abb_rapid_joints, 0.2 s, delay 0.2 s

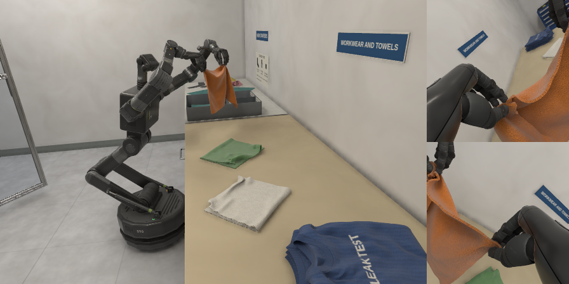R joints 138 22 -68 100 72 -97 67, 472 -11 1228, 42 7 -91, 89 16 42, 0, tips 15 37 125, 20 52 126, 4 51 128, -13 47 122, -28 49 110. L joints 124 48 -65 76 117 -70 -15, 564 195 1227, 30 -40 -87, -51 70 -50, 3, tips 17 -36 124, 23 -53 126, 3 -54 126, -12 -47 122, -28 -49 109. Torso joints 165. Base. Camera 802 -1726 1458, -16 91 -37, 99 15 -6
T_ROB_R: MoveAbsJ [137.8,22.0,-67.6,100.3,71.6,-97.1,66.8], vmax, fine, tool0;
T_ROB_R: g_MoveTo 0.0;
T_ROB_R: Set_thumb [14.5,36.6,125.4];
T_ROB_R: Set_index [20.0,52.0,126.0];
T_ROB_R: Set_middle [4.2,50.6,127.5];
T_ROB_R: Set_ring [-12.8,46.7,121.8];
T_ROB_R: Set_little [-27.8,48.7,109.6];
T_ROB_L: MoveAbsJ [124.2,48.3,-65.0,75.6,116.7,-70.0,-15.3], vmax, fine, tool0;
T_ROB_L: g_MoveTo 3.2;
T_ROB_L: Set_thumb [17.5,-35.5,124.2];
T_ROB_L: Set_index [23.4,-53.0,126.2];
T_ROB_L: Set_middle [3.4,-54.4,126.5];
T_ROB_L: Set_ring [-12.3,-47.0,121.6];
T_ROB_L: Set_little [-27.7,-48.9,109.0];
Set_torso [165.1];
Set_base [0.0,0.0,0.0];

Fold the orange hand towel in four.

T_ROB_R: MoveAbsJ [135.3,21.4,-70.3,103.9,68.3,-97.4,71.9], vmax, fine, tool0;
T_ROB_R: Set_thumb [16.7,59.6,116.7];
T_ROB_R: Set_index [19.6,39.6,121.0];
T_ROB_R: Set_middle [4.7,41.9,123.1];
T_ROB_R: Set_ring [-12.7,47.3,121.5];
T_ROB_L: MoveAbsJ [119.5,48.6,-66.4,74.8,119.0,-64.5,-21.3], vmax, fine, tool0;
T_ROB_L: g_MoveTo 0.0;
T_ROB_L: Set_thumb [17.1,-57.0,116.0];
T_ROB_L: Set_index [19.8,-38.8,120.4];
T_ROB_L: Set_middle [4.3,-46.3,122.5];
T_ROB_L: Set_ring [-13.0,-47.3,122.1];
T_ROB_L: Set_little [-27.5,-49.6,109.0];
Set_torso [164.1];
Set_base [0.1,-0.1,0.0];
